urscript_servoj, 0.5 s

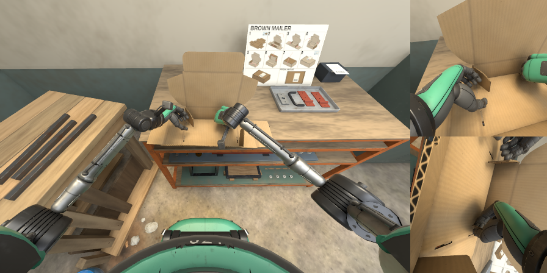R joints 39 25 -48 101 9 -74 -18, 557 -113 17, 37 -54 -75, 62 75 -23, 0, tips 13 34 124, 20 47 123, 5 50 123, -12 50 120, -28 51 109. L joints 23 33 -27 108 36 -52 50, 538 86 48, 9 -58 -81, -100 -7 -5, 45, tips 15 -17 124, 21 -77 125, 4 -78 126, -13 -77 122, -27 -79 109. Torso joints 233. Base. Head 0 46. Camera 134 0 495, 59 0 -81, 0 -100 0
servoj([0.6722, 0.4413, -0.8322, 1.7671, 0.1536, -1.2929, -0.3102]) # right
rq_move(255) # right
set_thumb([0.013, 0.034, 0.124]) # right
set_index([0.020, 0.047, 0.123]) # right
set_middle([0.005, 0.050, 0.123]) # right
set_ring([-0.012, 0.050, 0.120]) # right
set_little([-0.028, 0.051, 0.109]) # right
servoj([0.4012, 0.5739, -0.4799, 1.8895, 0.6230, -0.9104, 0.8648]) # left
rq_move(135) # left
set_thumb([0.015, -0.017, 0.124]) # left
set_index([0.021, -0.077, 0.125]) # left
set_middle([0.004, -0.078, 0.126]) # left
set_ring([-0.013, -0.077, 0.122]) # left
set_little([-0.027, -0.079, 0.109]) # left
set_torso([0.233])
set_base([0.000, 0.000, 0.0000])
set_head([-0.0004, 0.8034])

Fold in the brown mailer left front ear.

servoj([0.6639, 0.4443, -0.8358, 1.7362, 0.1628, -1.2685, -0.3149]) # right
set_thumb([0.017, 0.054, 0.117]) # right
set_index([0.021, 0.044, 0.121]) # right
set_middle([0.004, 0.050, 0.123]) # right
servoj([0.2397, 0.8868, -0.2952, 1.9772, 0.9618, -0.8940, 0.6702]) # left
rq_move(136) # left
set_middle([0.004, -0.077, 0.126]) # left
set_ring([-0.013, -0.078, 0.122]) # left
set_little([-0.028, -0.079, 0.109]) # left
set_base([0.000, 0.000, 0.0002])
set_head([0.0023, 0.8036])
